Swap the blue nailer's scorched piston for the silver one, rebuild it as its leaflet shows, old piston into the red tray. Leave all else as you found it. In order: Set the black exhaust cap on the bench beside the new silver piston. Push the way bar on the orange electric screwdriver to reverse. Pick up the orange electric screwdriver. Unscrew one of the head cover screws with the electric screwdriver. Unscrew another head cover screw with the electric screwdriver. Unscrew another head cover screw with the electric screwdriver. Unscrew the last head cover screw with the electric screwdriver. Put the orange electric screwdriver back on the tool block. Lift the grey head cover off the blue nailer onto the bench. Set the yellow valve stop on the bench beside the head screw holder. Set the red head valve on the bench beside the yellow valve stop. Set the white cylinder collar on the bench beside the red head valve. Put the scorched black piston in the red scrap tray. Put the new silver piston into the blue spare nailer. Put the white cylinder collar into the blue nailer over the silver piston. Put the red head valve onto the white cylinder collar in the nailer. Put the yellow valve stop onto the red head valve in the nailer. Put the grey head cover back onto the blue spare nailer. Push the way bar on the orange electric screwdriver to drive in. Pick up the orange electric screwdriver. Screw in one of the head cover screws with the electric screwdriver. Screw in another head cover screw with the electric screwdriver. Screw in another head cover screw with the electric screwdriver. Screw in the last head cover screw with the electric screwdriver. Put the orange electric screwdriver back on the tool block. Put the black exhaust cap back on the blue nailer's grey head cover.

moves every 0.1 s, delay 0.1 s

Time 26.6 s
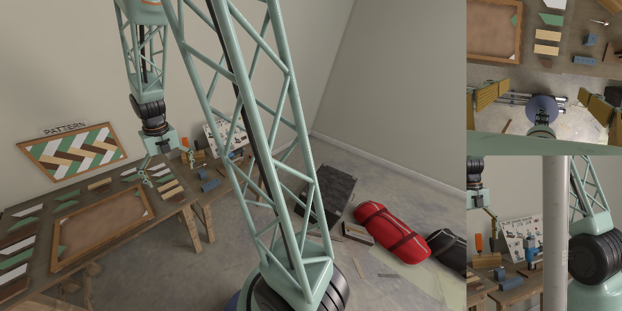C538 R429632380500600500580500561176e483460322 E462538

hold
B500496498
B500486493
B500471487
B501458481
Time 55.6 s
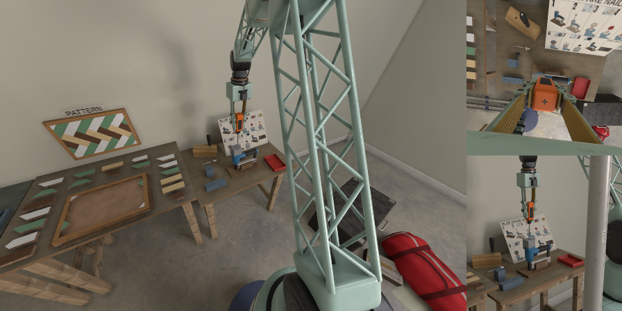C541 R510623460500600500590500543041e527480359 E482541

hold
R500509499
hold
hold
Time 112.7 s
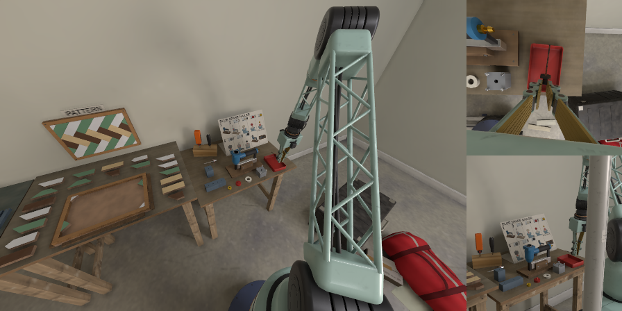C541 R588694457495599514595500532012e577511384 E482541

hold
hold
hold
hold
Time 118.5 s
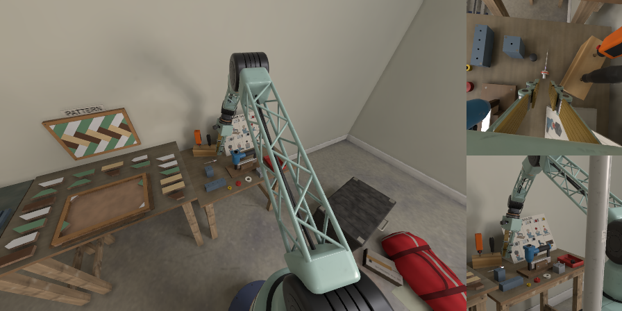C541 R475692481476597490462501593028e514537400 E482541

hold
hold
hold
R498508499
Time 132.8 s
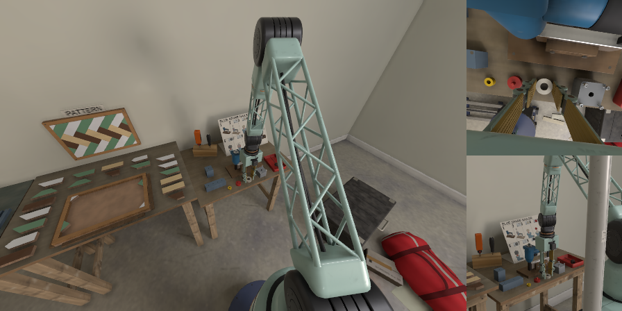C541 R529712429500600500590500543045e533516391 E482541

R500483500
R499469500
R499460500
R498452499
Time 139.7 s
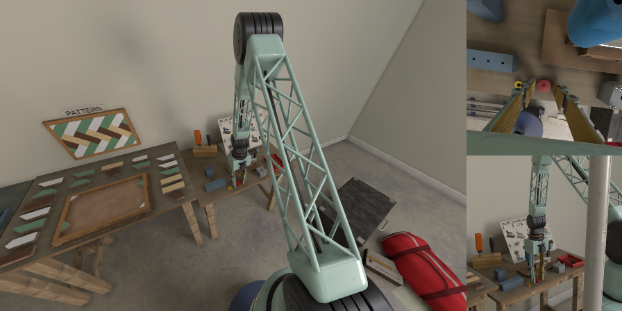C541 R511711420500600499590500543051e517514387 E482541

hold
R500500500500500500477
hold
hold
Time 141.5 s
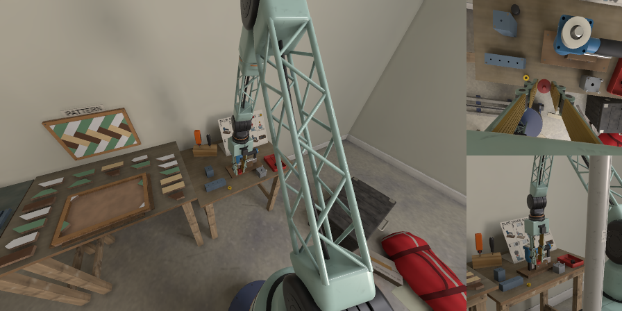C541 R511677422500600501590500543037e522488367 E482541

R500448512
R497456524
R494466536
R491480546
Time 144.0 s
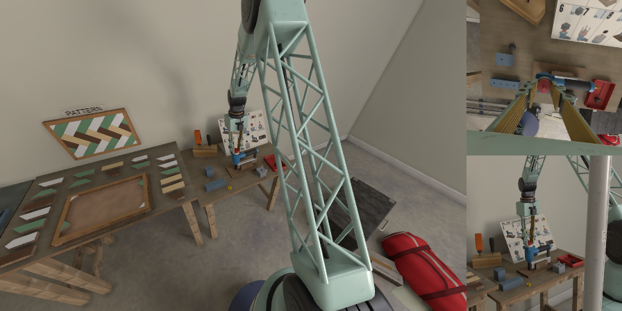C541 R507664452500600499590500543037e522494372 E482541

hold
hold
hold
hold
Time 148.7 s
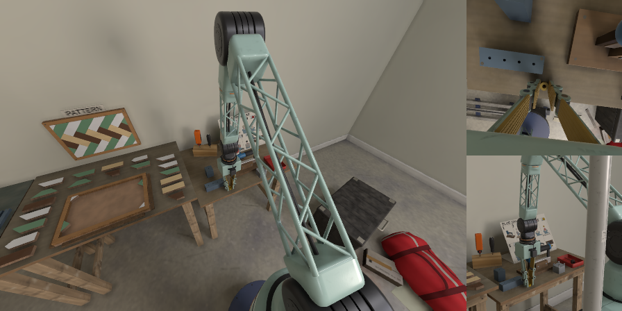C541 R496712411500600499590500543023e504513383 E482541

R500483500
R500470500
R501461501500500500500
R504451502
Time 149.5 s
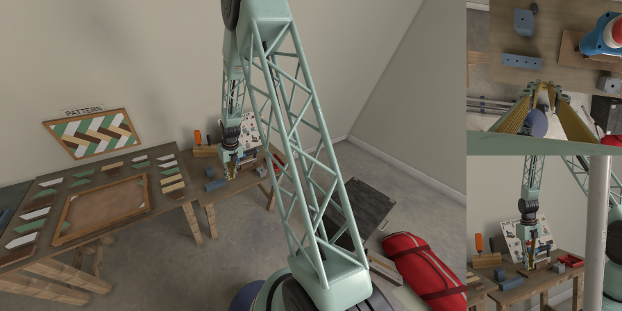C541 R498680413500600501590500543023e513486363 E482541

R506448509
R507452518
R508459529
R509471540
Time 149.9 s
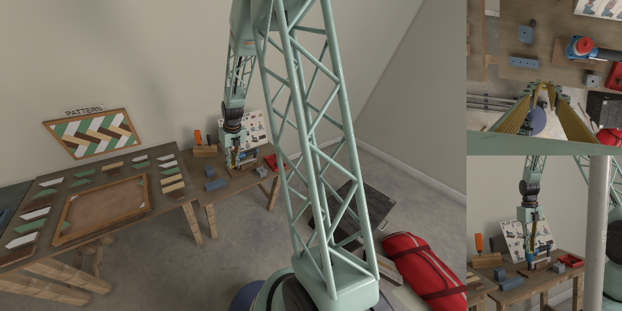C541 R501658419500600501590500543023e519476353 E482541

R508483548
R508493554
R508498553
R506502546
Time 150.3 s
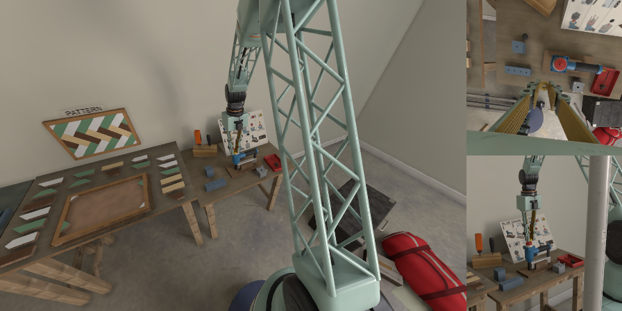C541 R505651439500600498590501543023e523483361 E482541

R505506536
R503512523
R501515510
R500511503
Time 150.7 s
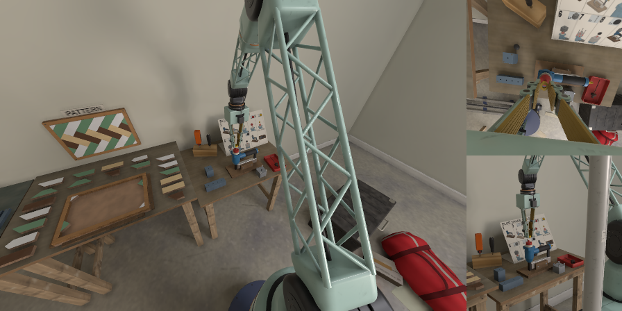C541 R507655452500600499590501543023e523489368 E482541

hold
hold
hold
hold
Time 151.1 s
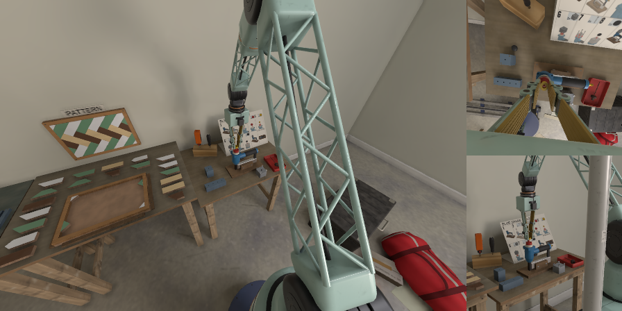C541 R507656452500600500590500543023e523489368 E482541

R499504500
R499507500
R499508500
R500508500
R500508500
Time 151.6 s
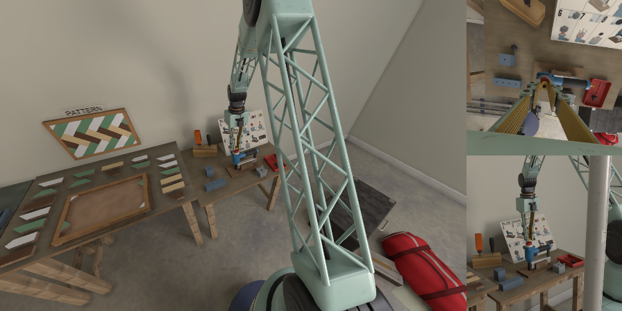C541 R507658452500600500590500543023e522491370 E482541

R500507500
R500504499
hold
hold
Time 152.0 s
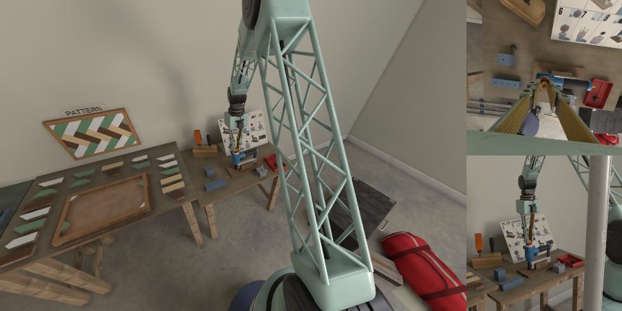C541 R507660452500600500590500543023e522492370 E482541

R500502500500500500515
hold
hold
R500501500
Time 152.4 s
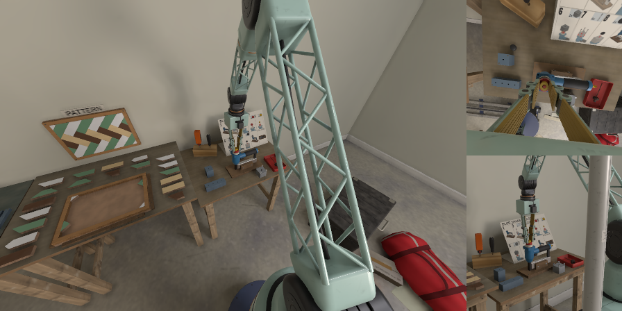C541 R507660452500600500590500543038e522492371 E482541

hold
hold
R500497500
R500489500
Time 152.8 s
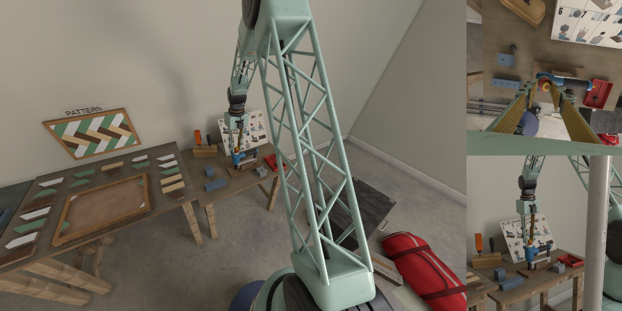C541 R507660452500600500590500543038e522491370 E482541

R506481499499500500534
R516476497
R530481495
R542490492
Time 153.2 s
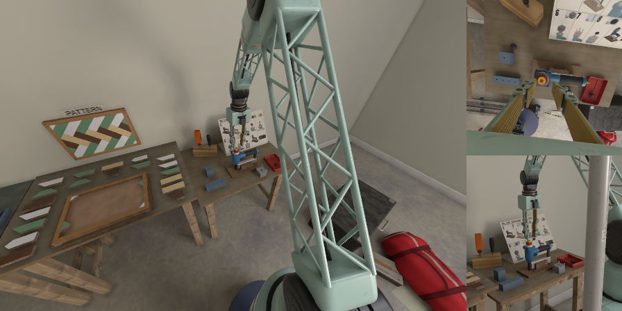C541 R513652451500600500590500543061e527486366 E482541

R549501491
R551507491500500500500
R548514491
R543524492
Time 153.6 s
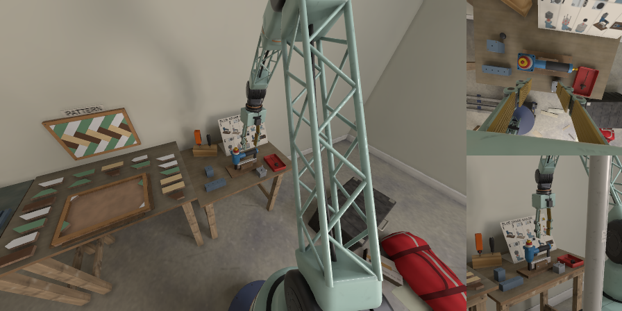C541 R534654447499600501590501543072e539484365 E482541

R536534493
R530541494
R525545495
R521548496
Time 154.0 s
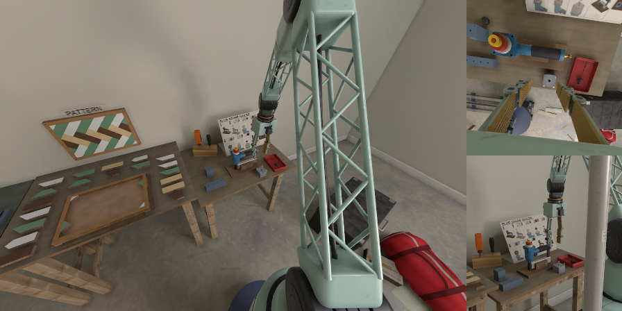C541 R549673443499600499590501543072e547492373 E482541

R516547497
R509546498
R504538499
R502528499
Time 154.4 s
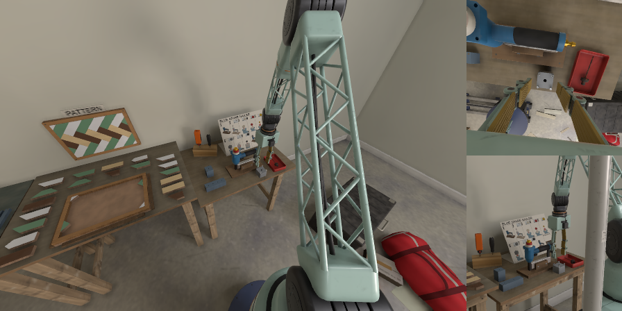C541 R552690443499600499590501543072e550504383 E482541

R500516499
R500506500
hold
hold
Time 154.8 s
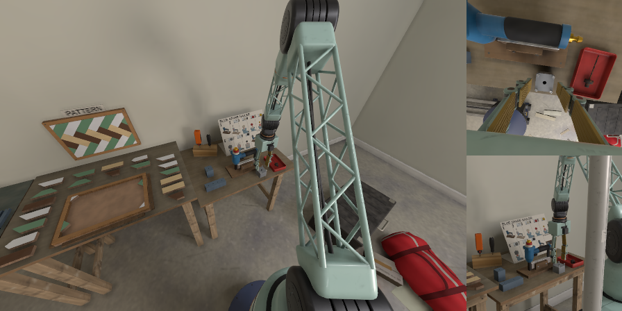C541 R553694443500600500590500543072e550506385 E482541

hold
hold
R500506500
R500513500
R500521501500499500500
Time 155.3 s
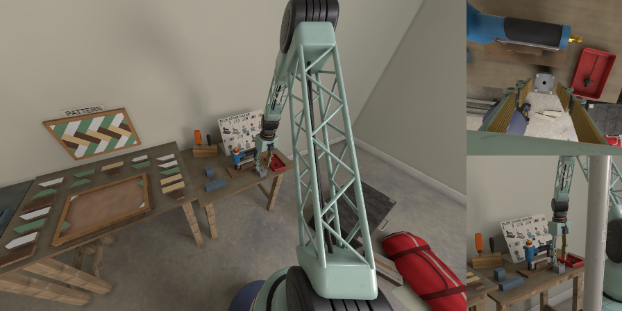C541 R552697443500600500590500543072e550508386 E482541

R500523501
R500523500500499500500
R501520500
R501515500
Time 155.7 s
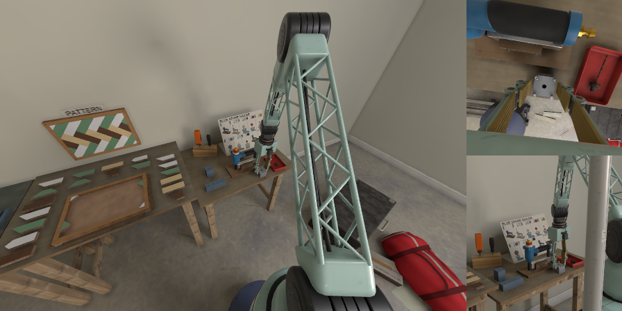C541 R553705443500600499590500544072e551516391 E482541

R500511500
R499506500
hold
hold
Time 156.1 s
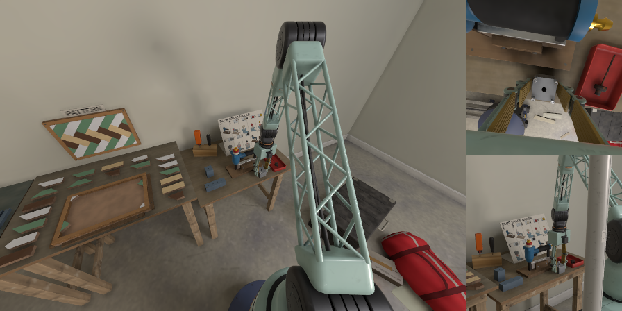C541 R553709443500600500590500544072e551518393 E482541

hold
R501500500500500500474
hold
R500500500
hold
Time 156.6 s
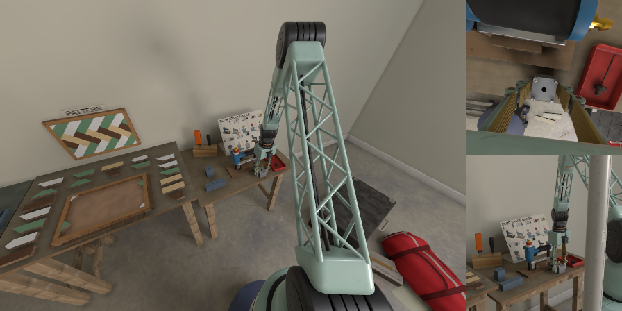C541 R553709443500600500590500544059e551518393 E482541

hold
hold
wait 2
R500493500
R500484500
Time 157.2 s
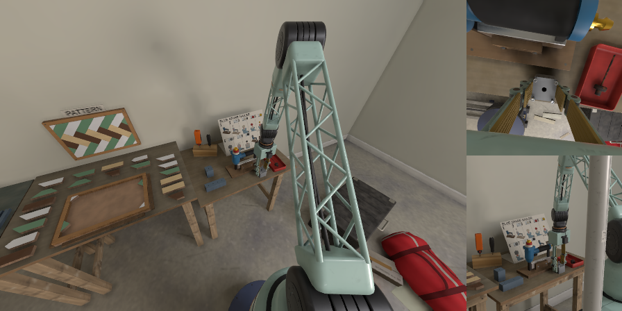C541 R553708443500600500590500544055e551517392 E482541

R499471500
R498462500
R496455498
R494451498
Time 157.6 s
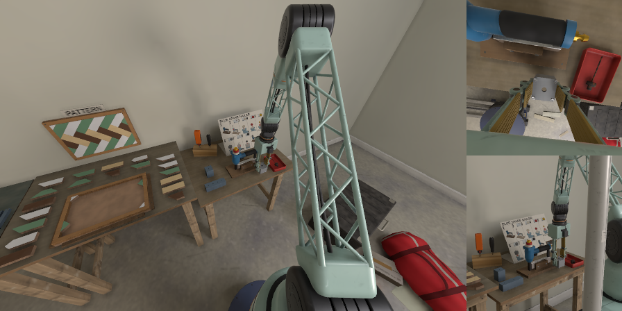C541 R552693443500600501590500544055e550506384 E482541

R492449498
R491449498
R490450497
R489450498
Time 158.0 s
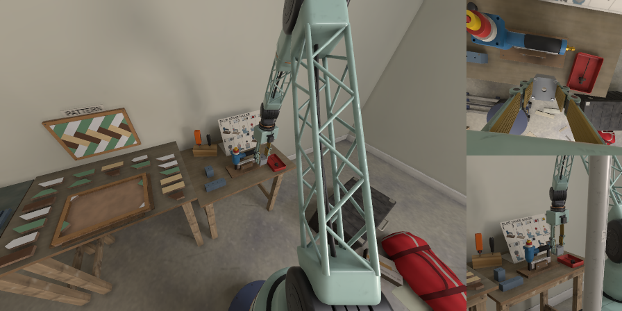C541 R548672441500600501590500544055e547491372 E482541

R486451499
R481453501499501500500
R472460505
R462470508
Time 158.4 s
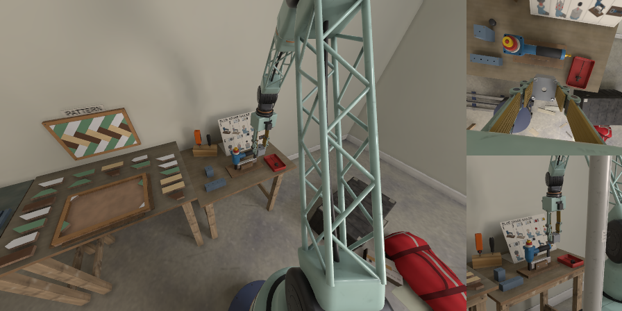C541 R538650442501600501590499543055e542481361 E482541

R456482512
R452491514
R451497516
R452499515
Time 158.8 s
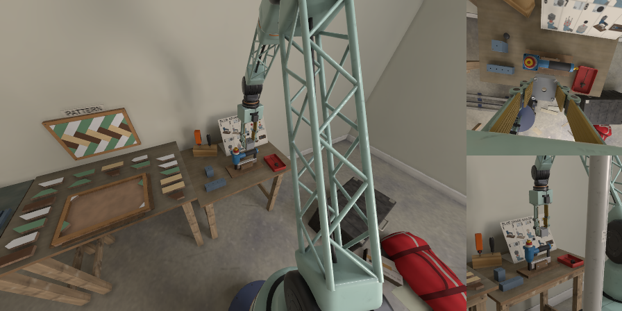C541 R520647448502600499590499543055e531482362 E482541

R460501512501500502500
R470505509
R483510505
R494513502
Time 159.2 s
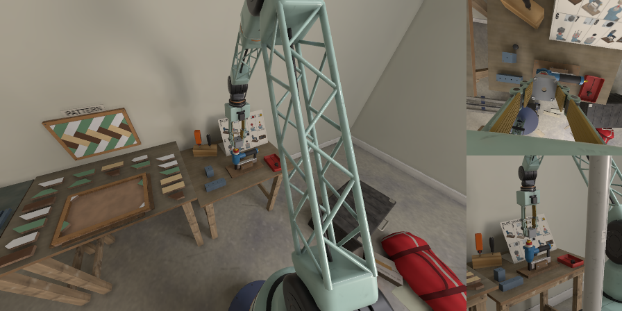C541 R507649452501600499590499543055e523486365 E482541

R499509501
hold
hold
hold
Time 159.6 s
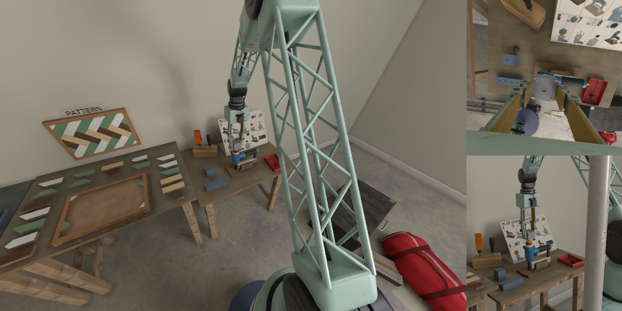C541 R507651452500600500590500543055e523487366 E482541

hold
R501506499500501500500
R501513499
R500519500
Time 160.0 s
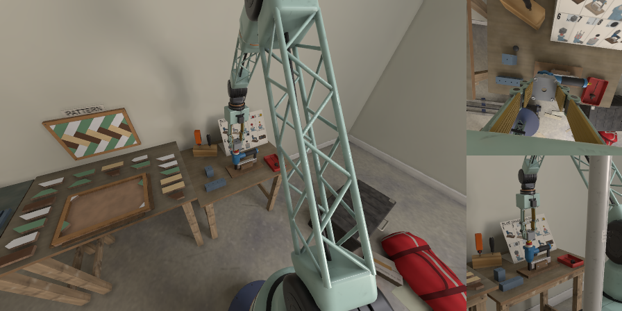C541 R507654452500600500591500542055e523489367 E482541

R500520500
R500517500
R500514500
R500510500
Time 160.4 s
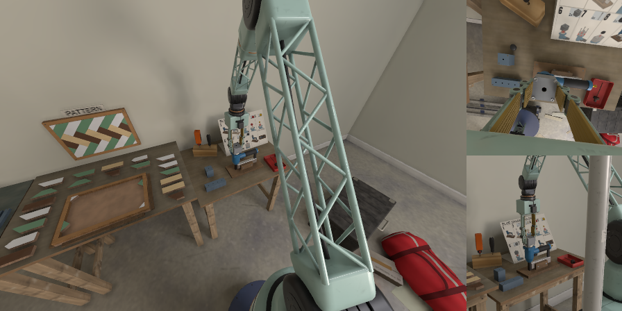C541 R507662452500600500591500542055e522493371 E482541

R500509500
R500506500
hold
hold
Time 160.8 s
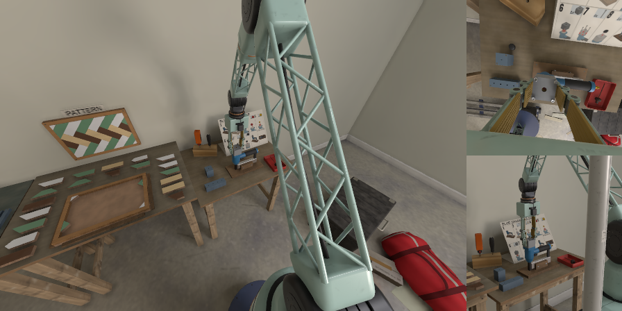C541 R507664452500600500591500542055e522494372 E482541

hold
R499501500500500500517
hold
hold
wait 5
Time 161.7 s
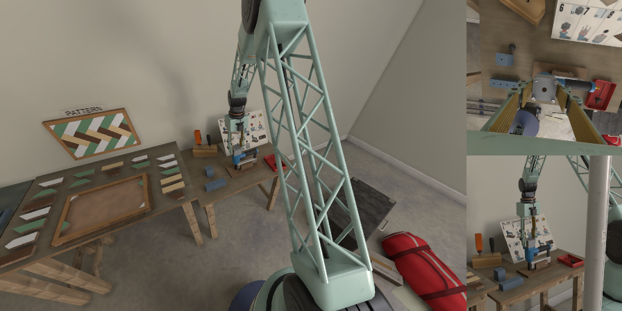C541 R507664452500600500591500542073e522494372 E482541

R500498500
R500492500
R500482500
R500470501
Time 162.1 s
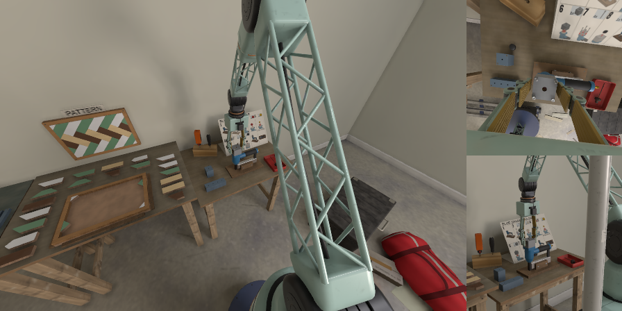C541 R507661452500600500591500542073e522492371 E482541

R498463502500499500496
R487469509499494500500
R474480517499489500500
R464494525499484499500
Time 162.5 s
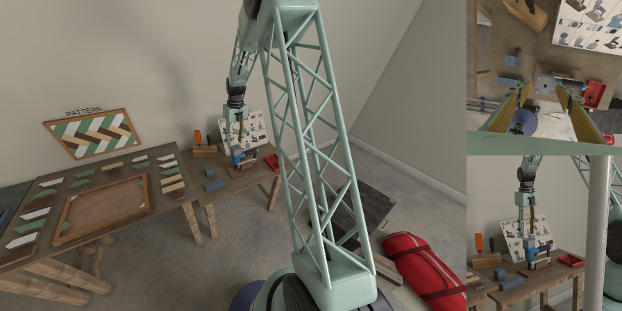C541 R501648456499600500587500550068e521488367 E482541

R460500527500482499500
R457502529500481500500
R457503529500481501500
R457503529501481501500
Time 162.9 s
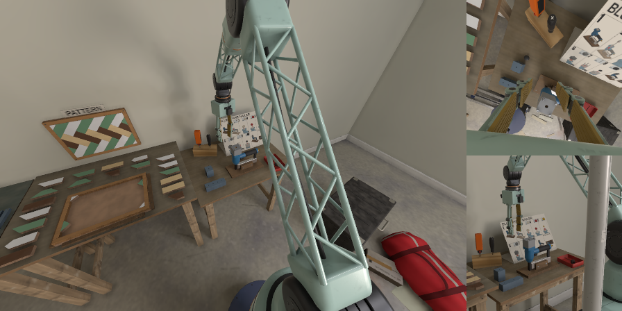C541 R484647468501600498570501572068e511499374 E482541

R457503529501481501500
R456502529502481501500
R457503530502481501500
R457503529502481501500
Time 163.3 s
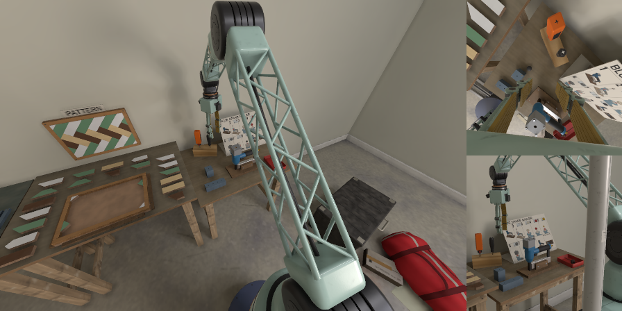C541 R466648481501600499547501588068e500512382 E482541

R457504530501481502500
R457503530501481502500
R457504530502481501500
R459504528502482501500
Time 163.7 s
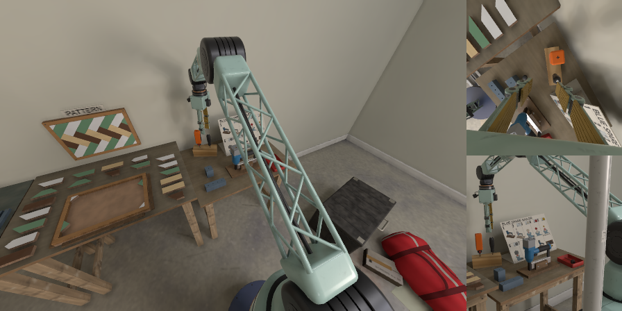C541 R448648493501600498520502598068e490532390 E482541

R462504526502483501500
R471504521502487502500
R480503513502492502500
R490501507501496501500
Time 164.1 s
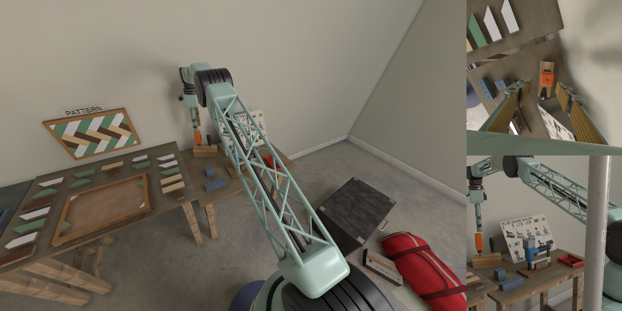C541 R436649502501600499501501600068e482551395 E482541

hold
R500502501501500501500
hold
hold
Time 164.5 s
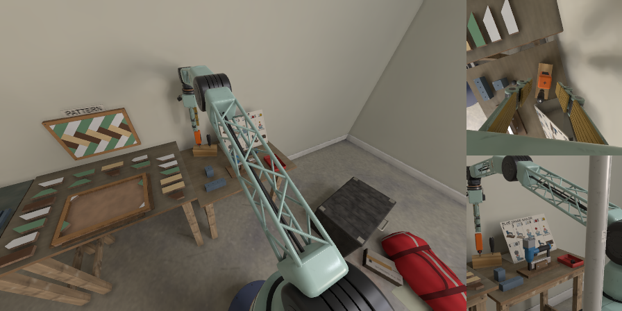C541 R435649503500600500500500600069e482552396 E482541

hold
hold
hold
R499509503
R499519505
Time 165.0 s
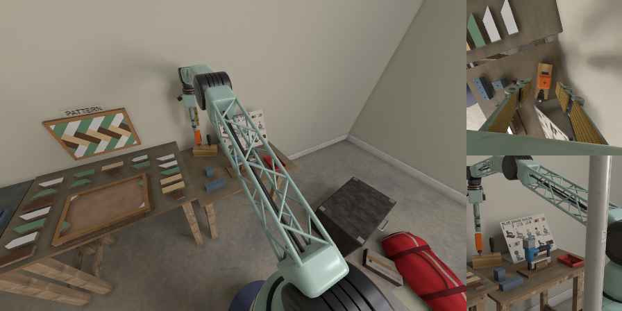C541 R435649503500600500500500600068e482553396 E482541

R499534505
R500543503
R499550501
R499550501
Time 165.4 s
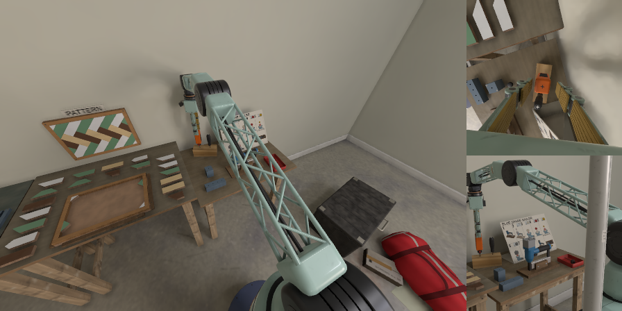C541 R435665504500600499500501600068e481563398 E482541

R500545500
R500539501
R500529499
R500519498
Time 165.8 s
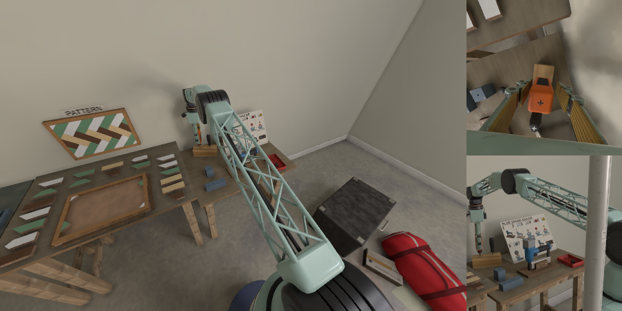C541 R435684504500600499500501600068e481571400 E482541

R500508494
R500502491
R500498490
R500498491
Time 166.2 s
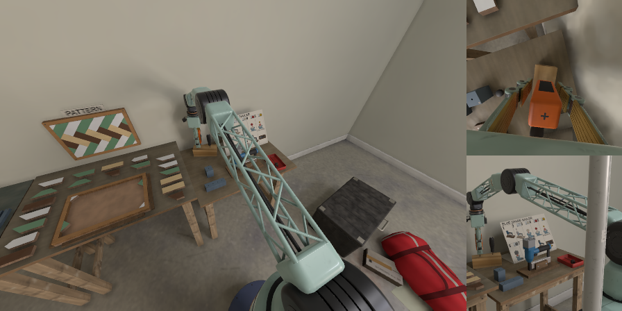C541 R434686501500600500500500600069e480565399 E482541

R500500493
R500499498500500500492
R500497504
R500495508
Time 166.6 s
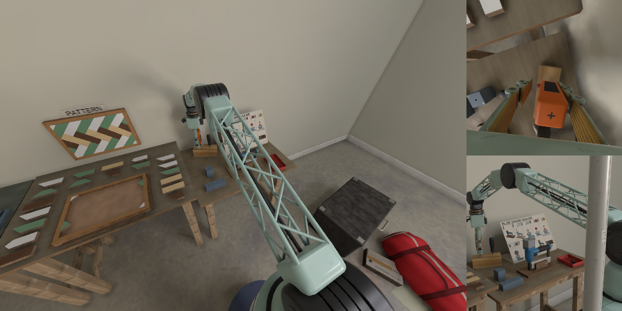C541 R434686500500600501500499600065e480562398 E482541

R500489508
R500484507
R500484505
R500488502
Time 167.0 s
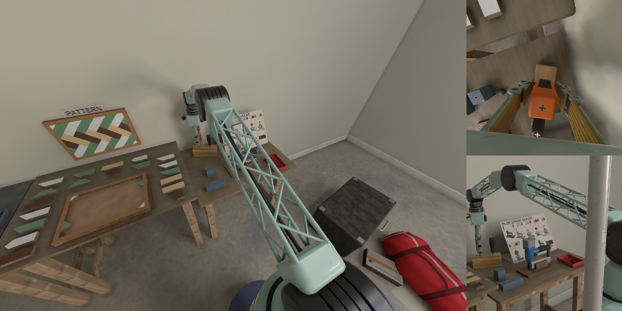C541 R434681503500600500500500600061e481564399 E482541

R500494501
hold
hold
R500500500500500500472
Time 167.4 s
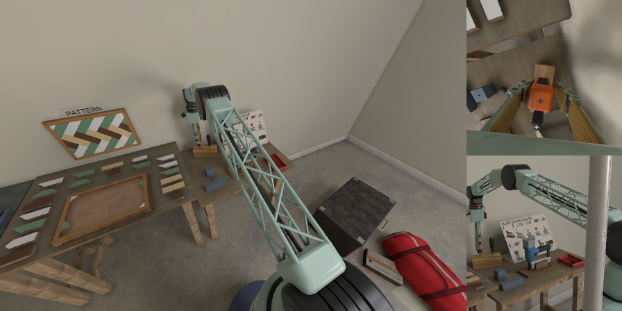C541 R434679503500600500500500600061e481564399 E482541

hold
hold
hold
hold
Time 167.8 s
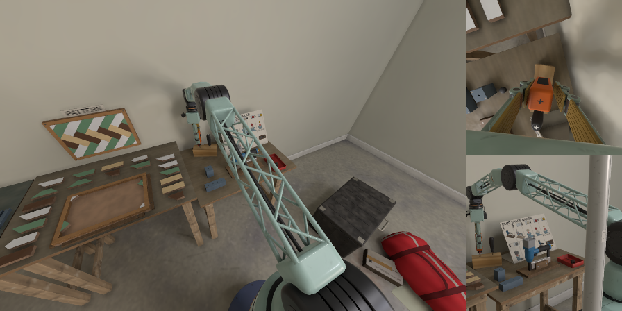C541 R434678503500600500500500600043e481564399 E482541

hold
hold
hold
R500493500
R500485500
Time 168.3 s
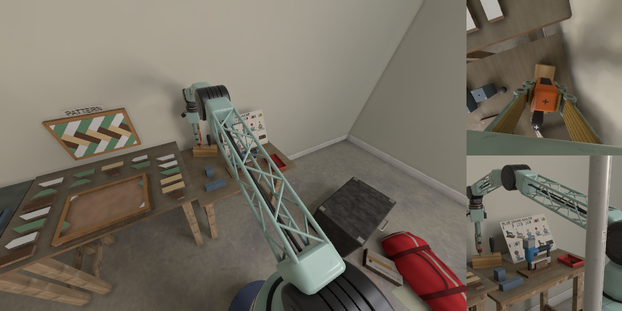C541 R434678503500600500500500600042e481563398 E482541

R500472500
R500465500
R500456500
R500448500499501500500
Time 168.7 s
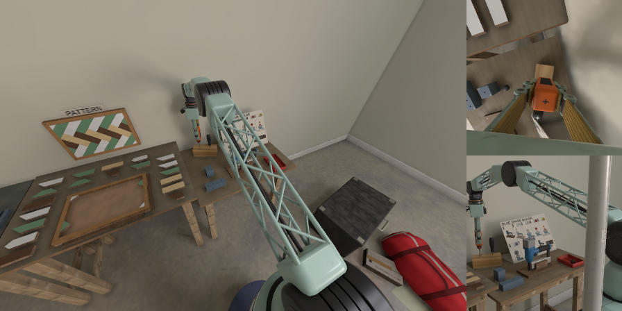C541 R434667503500600501500499600042e482556396 E482541

R500445500499506500500
R501446500499512500500
R504447497499515499500
R507448494499516499500
